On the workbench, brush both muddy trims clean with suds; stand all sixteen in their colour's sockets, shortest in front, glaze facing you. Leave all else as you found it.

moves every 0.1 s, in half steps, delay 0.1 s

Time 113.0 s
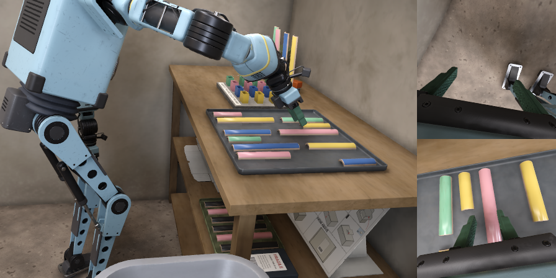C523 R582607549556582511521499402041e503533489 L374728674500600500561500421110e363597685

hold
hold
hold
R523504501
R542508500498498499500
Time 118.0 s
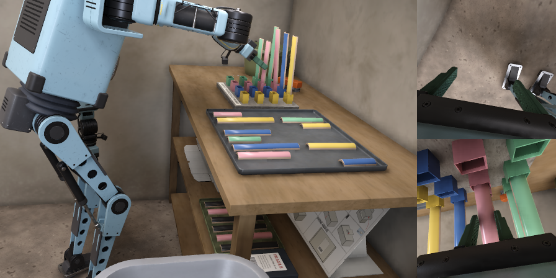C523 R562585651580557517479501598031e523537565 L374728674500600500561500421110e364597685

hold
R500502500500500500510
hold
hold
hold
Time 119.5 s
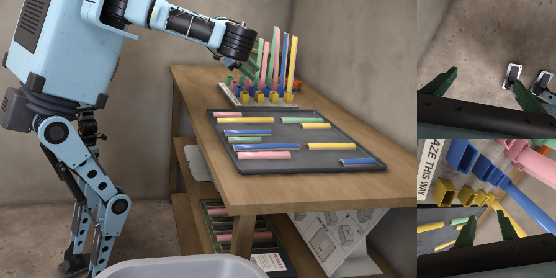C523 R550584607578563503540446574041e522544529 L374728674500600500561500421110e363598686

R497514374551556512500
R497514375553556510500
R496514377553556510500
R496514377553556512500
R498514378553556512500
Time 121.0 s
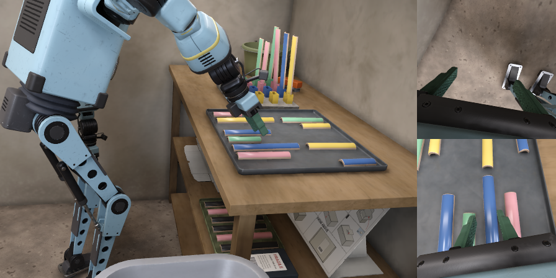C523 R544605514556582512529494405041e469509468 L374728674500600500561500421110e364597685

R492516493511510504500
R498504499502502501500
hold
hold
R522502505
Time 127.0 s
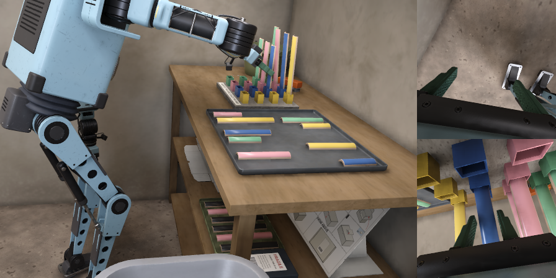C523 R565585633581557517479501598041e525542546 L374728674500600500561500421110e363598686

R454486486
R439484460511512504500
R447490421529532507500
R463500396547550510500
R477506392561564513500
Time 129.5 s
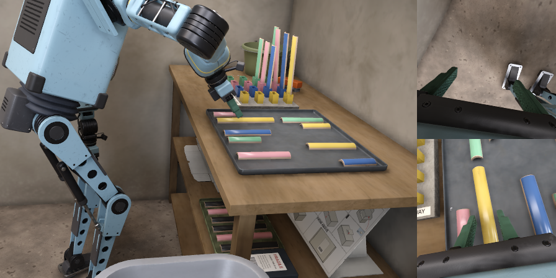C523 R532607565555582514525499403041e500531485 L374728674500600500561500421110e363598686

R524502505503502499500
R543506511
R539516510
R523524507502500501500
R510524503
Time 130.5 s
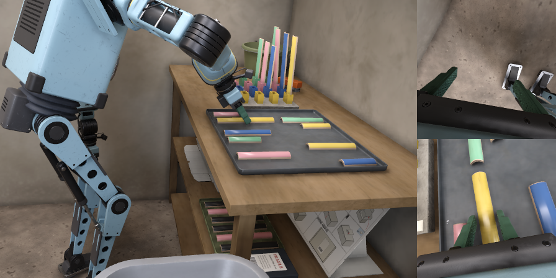C523 R540613567556582515524501403041e501536488 L374728674500600500561500421110e363598686

hold
hold
hold
R499486502496496501500
R499460504486486498500
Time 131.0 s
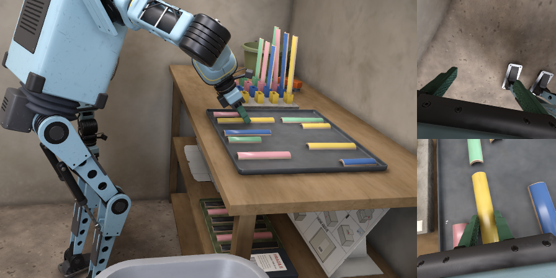C523 R540612567555582514525500403031e501536488 L374728674500600500561500421110e363598686

R505436510471470493500
R512428523453452490500
R518430535441440488500e529518534
R525436541437434487500
R530442545436434484500
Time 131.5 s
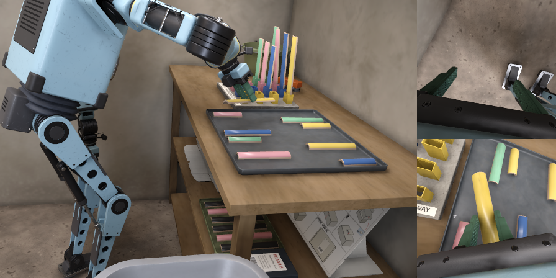C523 R544593574560580505562457434031e507538494 L374728674500600500561500421110e364597685

R529448547436434484500
R531450547435434486500
R533456550435434486500
R534458552438434485500e530498553
R533460554438434485500e528488551
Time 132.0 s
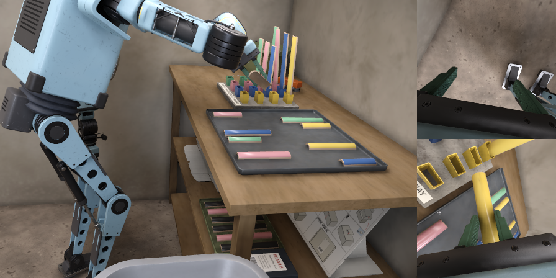C523 R553580587571571499570430515031e516542510 L374728674500600500561500421110e364597685

R533462554437434487500
R535464557437434487500
R536468559438434485500
R536474559438434485500
R536482559438434485500
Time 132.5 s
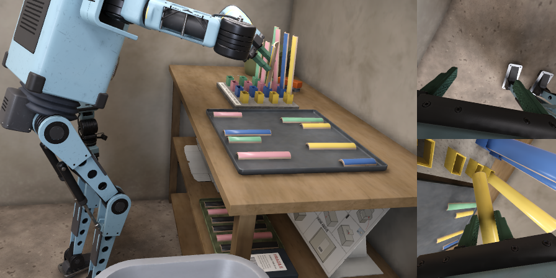C523 R562571603579561506528456585031e522538522 L374728674500600500561500421110e363597685

R536492559438434485500e513476533
R531504549443442487500
R522518532457454491500
R510520516472470496500
R503510503488486498500
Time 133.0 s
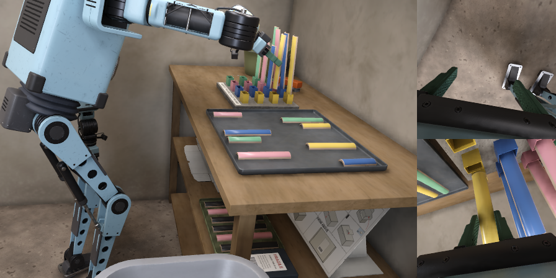C523 R569573614580558517480499598031e524534527 L374728674500600500561500421110e363597685

R500502500
hold
hold
R501512498503502499500
R501526498
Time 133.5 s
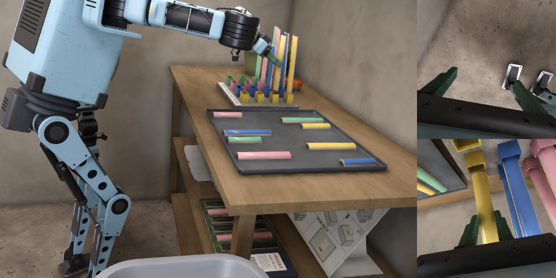C523 R569574614580557517479500598031e524535527 L374728674500600500561500421110e363597685

R501534498
R500538500
R500542500
R500540500
R500524500
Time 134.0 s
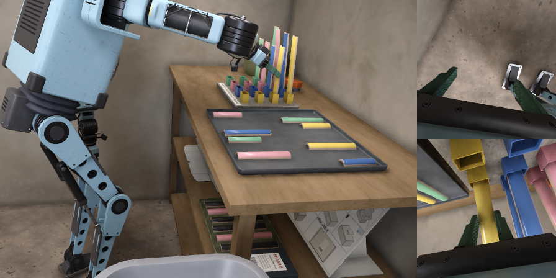C523 R569584614580557518479499598031e523539528 L374728674500600500561500421110e363597685

hold
hold
R500502500500500500510
hold
hold
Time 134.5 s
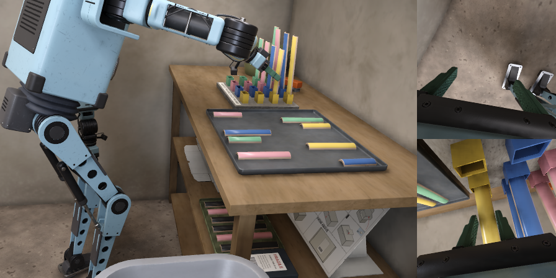C523 R569586614580557517479500598041e523540528 L374728674500600500561500421110e363598685

hold
R482494497
R455486488502502501500
R449486474518518503500
R467492456543546509500
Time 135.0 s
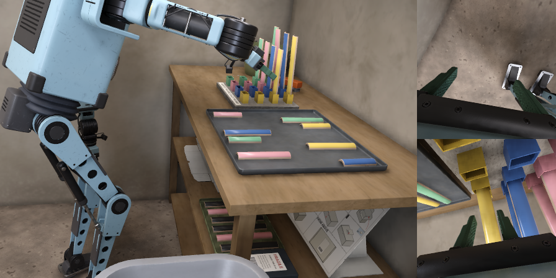C523 R562583611581557516485493599041e522540525 L374728674500600500561500421110e363597685

R492500445561562513500
R514508442565568512500e489510469
R526512443565568512500
R531514447565568512500
R534518450567568513500
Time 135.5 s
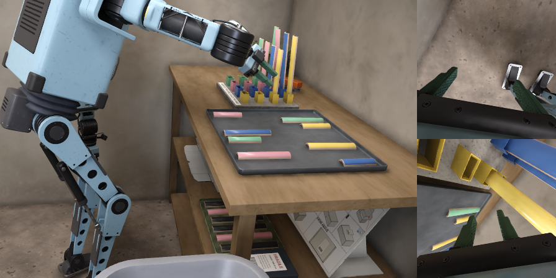C523 R566585596579562502544441567041e519544517 L374728674500600500561500421110e363597685

R536520452567568513500
R537520455567568513500
R536520457565568512500
R537522461565568514500
R538524464567568513500
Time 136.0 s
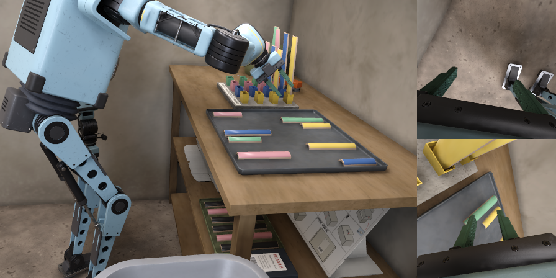C523 R576591584568573496571432483041e516546511 L374728674500600500561500421110e363597686

R538526466567568513500e489502480
R539530468567566513500e491502482
R539534475565566512500e491510489
R535540482565566512500
R527540494560560510500
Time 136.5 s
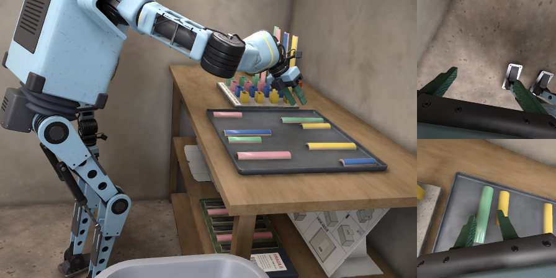C523 R587601576558581505541476412041e513549508 L374728674500600500561500421110e363598686

R513538506546548508500
R503526511529530507500
R500510506512512502500
hold
R500502500500500500500
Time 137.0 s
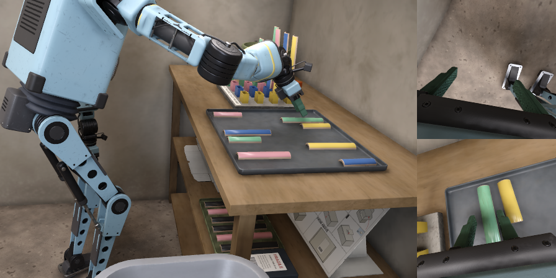C523 R588606577557582511519500402041e512553509 L374728674500600500561500421110e363597686

hold
R500500500
hold
hold
hold
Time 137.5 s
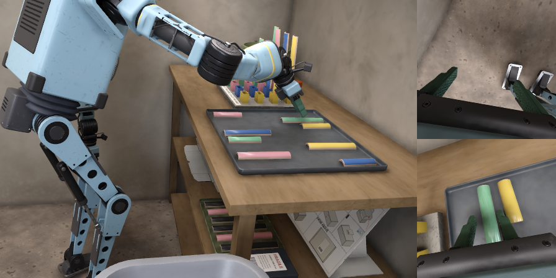C523 R588606577556582511519500402041e512553509 L374728674500600500561500421110e363598686

hold
hold
hold
R500502500
R505516497
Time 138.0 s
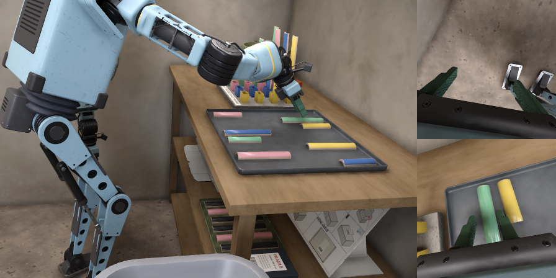C523 R588606577556582511519500402041e512553509 L374728674500600500561500421110e363598686

R509532497501500503500
R508532500
R504522501
R500510500
hold
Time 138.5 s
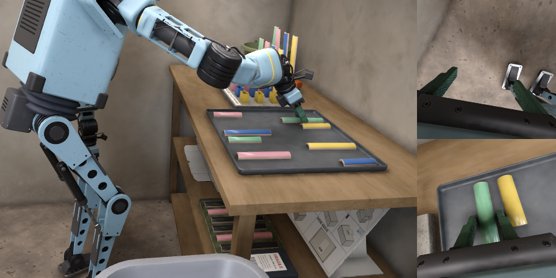C523 R590613577556582511519501402041e512555511 L374728674500600500561500421110e363598686

hold
R500502500
hold
hold
hold
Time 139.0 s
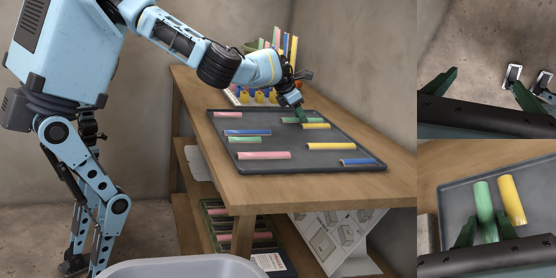C523 R590613577556582511519501402041e512555511 L374728674500600500561500421110e363598686

hold
hold
R500502500500500500460
hold
hold
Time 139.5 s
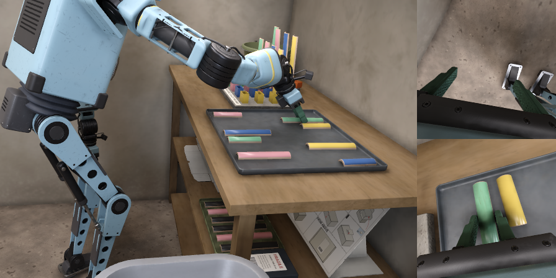C523 R590613577556582511519500402031e512555510 L374728674500600500561500421110e363598686

hold
R495488496496496499500
R487462488492490500500
R469434480478478495500
R438418477461460492500
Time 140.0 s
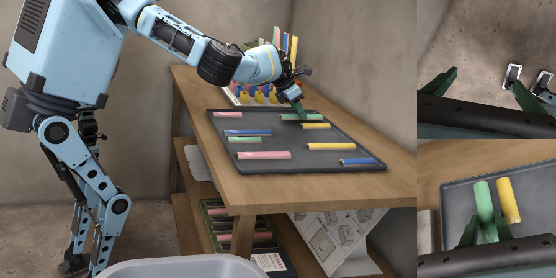C523 R586605574556582509527492404031e511551506 L374728674500600500561500421110e363598686

R416418493449446490500
R410424520440440490500
R410436547437438489500e517488520
R415444566437436489500
R421450580437434489500
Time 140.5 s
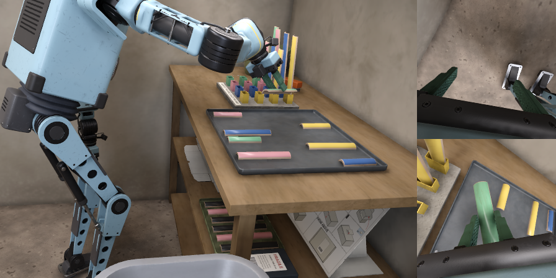C523 R562586582564577499567444450031e513544506 L374728674500600500561500421110e363597685

R426456590437434489500
R430460598435434486500e538512606
R436466604435434486500e535500616
R443472610437434489500e529494622
R448478614438436489500e522486624
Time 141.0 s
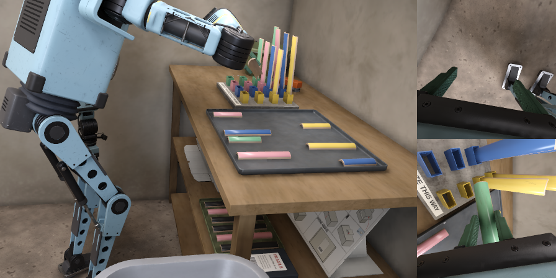C523 R544575609574567498563431535031e523546534 L374728674500600500561500421110e364597685

R457484619438436489500e512476623
R466488623439436487500e503470618
R475498626441436488500e495466610
R488508626442438490500
R506512623446442492500
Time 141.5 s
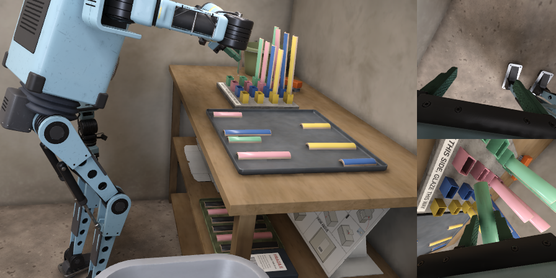C523 R535573642581559508516466593031e523538567 L374728674500600500561500421110e363597685

R524524618450446491500
R536530599461456492500
R539528571472468496500
R529518541484480499500
R514508515
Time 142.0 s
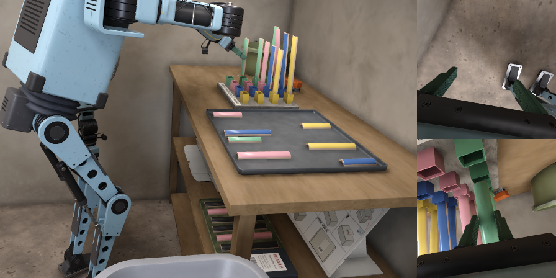C523 R543579666580557517480500598031e518535582 L374728674500600500561500421110e363597685

R504502501502498501500
hold
R500502500500500500500
R502506501
R503516499501500498500
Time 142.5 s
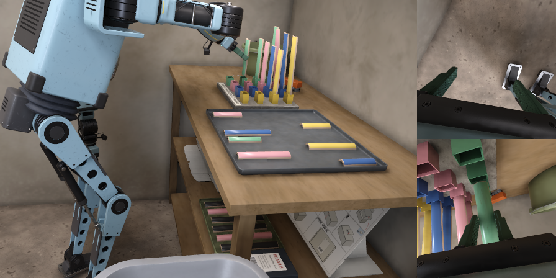C523 R543580666580557517479500598031e518535582 L374728674500600500561500421110e363597685

R503528499
R501536498
R500540500
R500542500
R500532500
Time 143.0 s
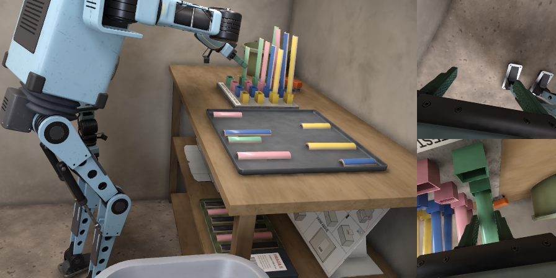C523 R543590666580557518479500598031e516540582 L374728674500600500561500421110e363597685

hold
hold
hold
R500506500499500502510
hold
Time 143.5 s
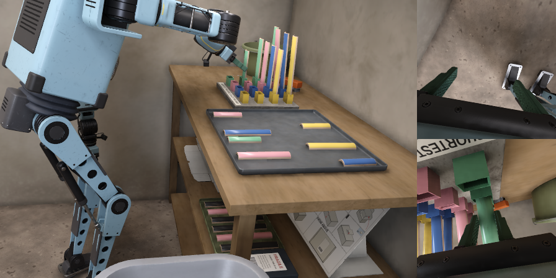C523 R543591666581556518479500598033e516541583 L374728674500600500561500421110e363597685

hold
hold
R485494495e503490499
R457486489
R454484460504504501500
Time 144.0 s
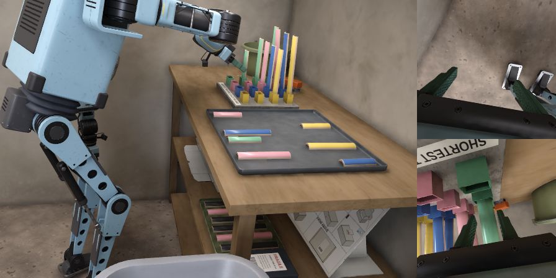C523 R539590665580557518478500598041e516540582 L374728674500600500561500421110e363597685

R472490416510512501500
R494496383520522504500
R508500373531532508500
R512500374539540508500
R514502374541546509500
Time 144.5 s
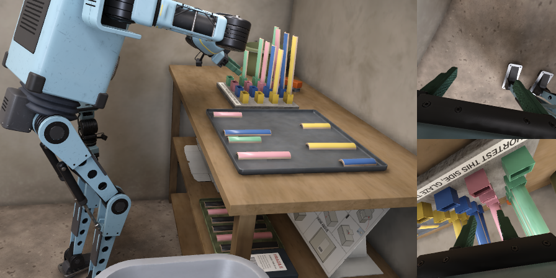C523 R537589636581558513502476597041e523543558 L374728674500600500561500421110e363597685

R514502373544548507500e503514388
R514504373546548508500e496508384
R516506373546548508500e489502381
R516508375545548510500e479500378
R513506376547548510500e469492377
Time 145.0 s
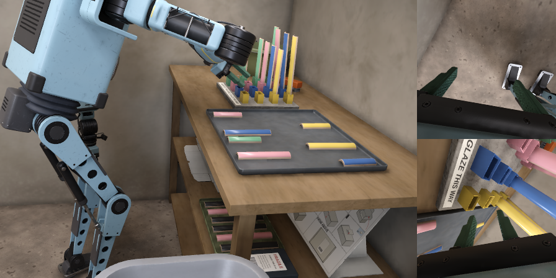C523 R541590601578562503544441568041e521545526 L374728674500600500561500421110e363598685

R513506376548550509500e460478379
R515506379548550509500
R515508379549550511500
R513512378549550511500
R510510380550550509500
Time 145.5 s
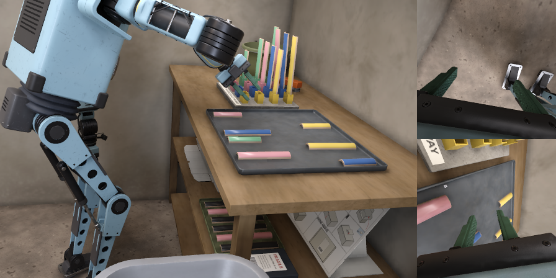C523 R545592567571570498570429508041e507534493 L374728674500600500561500421110e364597685

R510510380550552509500
R512510380550552509500
R512512380549550511500e413426437
R510514380549550511500e413436450
R508516381550550509500e418448462
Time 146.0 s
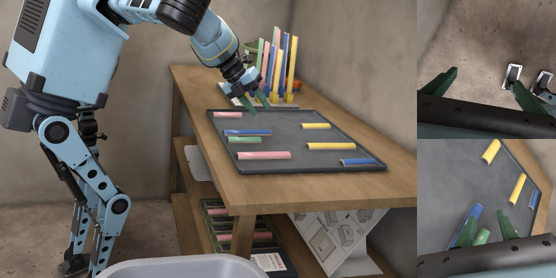C523 R548596534563578500564448444041e484514474 L374728674500600500561500421110e364597685

R505518382550548509500e423458470
R502522385550548509500
R496528390550548509500
R491532409546544508500
R484534438537536507500
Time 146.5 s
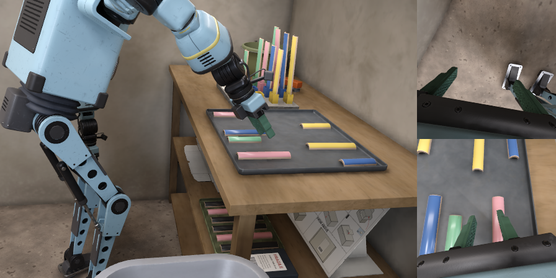C523 R548603504557582509531489406041e467507468 L374728674500600500561500421110e364597685

R483526467524524505500
R491512489510510503500
R499502497502502501500
hold
hold
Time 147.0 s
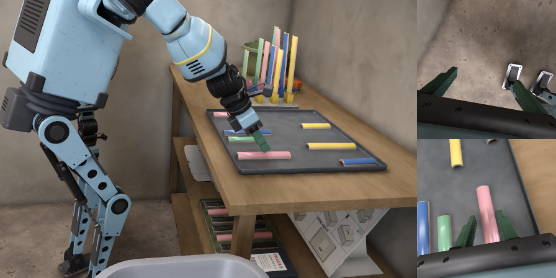C523 R546607499556582512521501402041e465508467 L374728674500600500561500421110e364597685

hold
hold
hold
hold
R506516502498500499500
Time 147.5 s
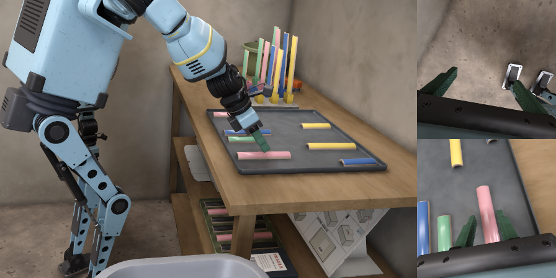C523 R546607499556582512521500402041e465508467 L374728674500600500561500421110e364597685

R510534503497500501500
R508534502
R502522501
R498510499
hold
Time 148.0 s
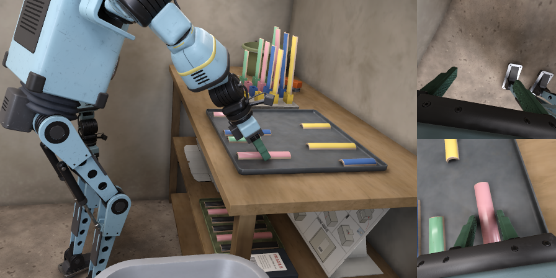C523 R547613500556582511521499402041e468513467 L374728674500600500561500421110e364597685

R500502500
hold
R500502500500500500460
hold
hold
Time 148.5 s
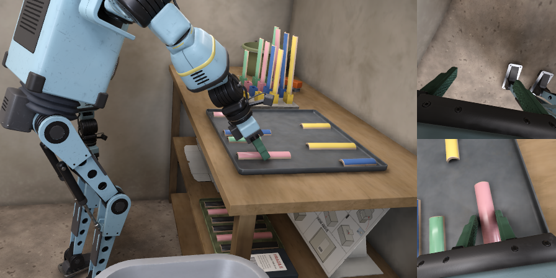C523 R547613500556582512521500402031e468513467 L374728674500600500561500421110e364597685

hold
R501498498497498501500
R500472506488490498500
R501444525478480495500
R501434563466466494500
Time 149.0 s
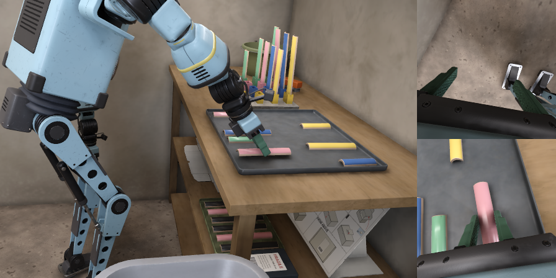C523 R547607502556582509528491405031e467509468 L374728674500600500561500421110e364597685

R501440599454452492500e527492513
R502450616449448490500e544512514
R502458620449448490500e564528522
R502462620450448491500e577538530
R502466622450448491500e583554536
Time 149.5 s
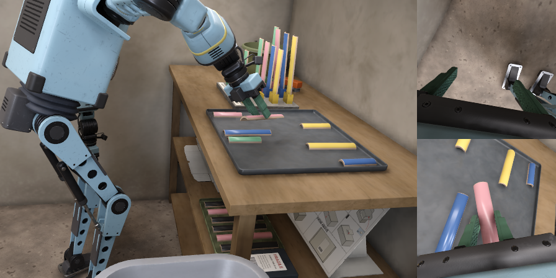C523 R548593533562579500564450442031e481512473 L374728674500600500561500421110e363597685

R502468622449448488500
R501472624449448488500
R501474624449446490500
R503474625447446490500
R503474625447448490500
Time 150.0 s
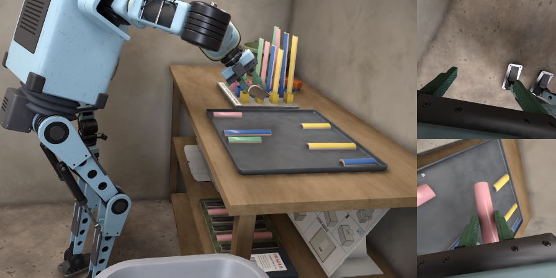C523 R548585567571571497570430509031e506533492 L374728674500600500561500421110e363597686

R502476628449448490500e573554617
R502478628449446490500e561534621
R501478630449446488500e550522622
R500482630449446488500e540512621
R500486630449446490500e530502618
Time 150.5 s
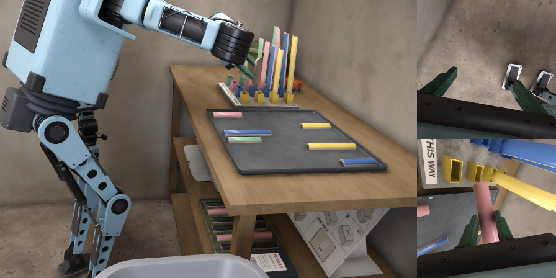C523 R548579603579562502542444571031e522542525 L374728673500600500561500421110e363597685

R501486632450448491500e523490616
R501488632452448491500e515480614
R499496632450446491500
R497502623452448491500
R497512597461456492500
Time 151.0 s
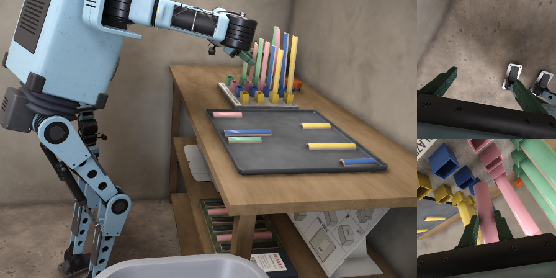C523 R548576639581558513495485599031e525538557 L374728674500600500561500421110e363598686

R498518568468466494500
R500514534482480497500
hold
R501502498
hold
